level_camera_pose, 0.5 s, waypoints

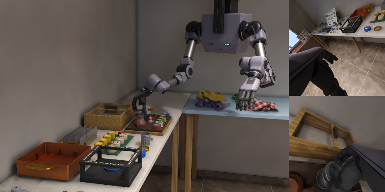R -29 527 2112, 0 100 0, -72 0 69, 53, tips 15 11 125, 23 79 126, 5 79 125, -12 43 56, -28 40 51. L 489 382 1634, 0 100 0, 65 0 76, 96, tips 15 12 123, 26 -105 124, 5 -106 125, -16 -106 122, -40 -102 103. Base. Camera 628, 0 20 98, 100 0 0
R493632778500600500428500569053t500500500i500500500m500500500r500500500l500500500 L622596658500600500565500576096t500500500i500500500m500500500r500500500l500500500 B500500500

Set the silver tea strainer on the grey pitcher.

R493633778500600500428500569038t500510499i500495499m500497499
